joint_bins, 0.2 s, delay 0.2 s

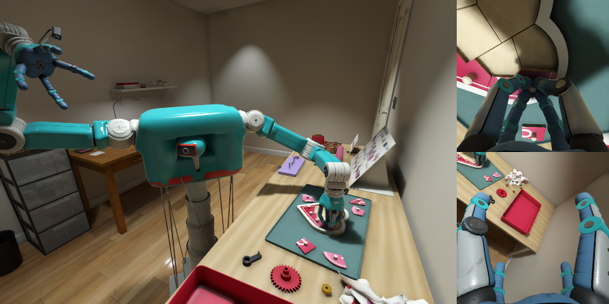R joints 47 90 30 111 -54 93 -71, 299 -334 580, 58 63 -53, 68 -72 -12, 126, tips 0 -73 123, 72 0 123, 0 72 123, -72 0 123. L joints 20 60 -19 103 -116 97 89, 401 436 37, -1 0 -100, 46 89 0, 8, tips 0 10 123, 11 0 123, 0 -10 124, -11 0 124. Torso joints 455. Base. Camera 926 -108 570, -90 27 -33, 30 95 -4

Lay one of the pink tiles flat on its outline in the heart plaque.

128 128 128 128 128 128 128 255 128 128 128 128 128 128 128 128 128 128 128 128 128 128 128 128 127 127 128 0 128 130 129 131 128 130 128 124 130 124 128 130 128 128 128 128
